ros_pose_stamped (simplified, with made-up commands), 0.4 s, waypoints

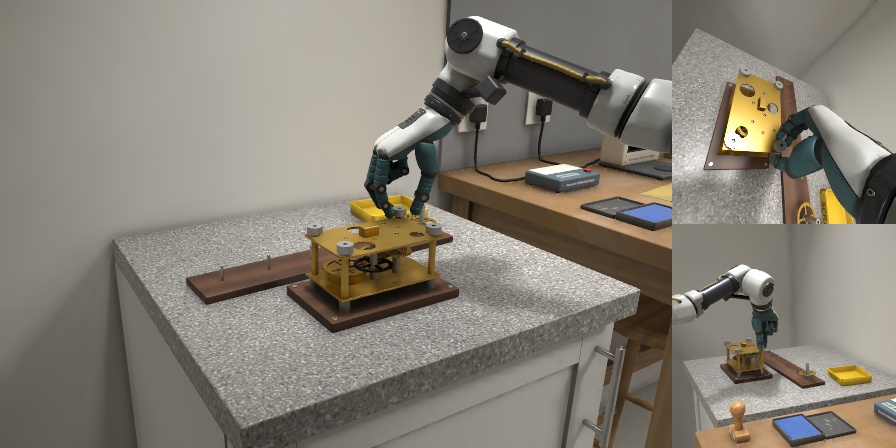R 502 -448 977, -1 -1 -100, 82 58 -1, 22, tips 15 28 124, 24 67 125, 5 63 125, -10 43 56, -22 42 51. Base. Camera 198 306 1227, 45 -83 -32, -88 -48 0
pose: {position: {x: 0.5016, y: -0.4484, z: 0.9771}, orientation: {x: -0.460, y: -0.888, z: 0.007, w: 0.002}}
gripper: {position: 0.0215}
thumb: {thumb_x: 0.0150, thumb_y: 0.0282, thumb_z: 0.1244}
index: {index_x: 0.0242, index_y: 0.0665, index_z: 0.1255}
middle: {middle_x: 0.0053, middle_y: 0.0629, middle_z: 0.1249}
ring: {ring_x: -0.0101, ring_y: 0.0431, ring_z: 0.0558}
little: {little_x: -0.0218, little_y: 0.0417, little_z: 0.0512}
base: {forward: 0.0000, left: 0.0000, turn_left: 0.000}

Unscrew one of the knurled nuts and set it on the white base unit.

pose: {position: {x: 0.5005, y: -0.4467, z: 0.9771}, orientation: {x: -0.776, y: -0.630, z: 0.003, w: 0.004}}
gripper: {position: 0.0211}
thumb: {thumb_x: 0.0151, thumb_y: 0.0277, thumb_z: 0.1245}
index: {index_x: 0.0239, index_y: 0.0666, index_z: 0.1253}
middle: {middle_x: 0.0054, middle_y: 0.0611, middle_z: 0.1242}
ring: {ring_x: -0.0103, ring_y: 0.0434, ring_z: 0.0555}
little: {little_x: -0.0210, little_y: 0.0408, little_z: 0.0521}
base: {forward: 0.0001, left: 0.0005, turn_left: 0.001}
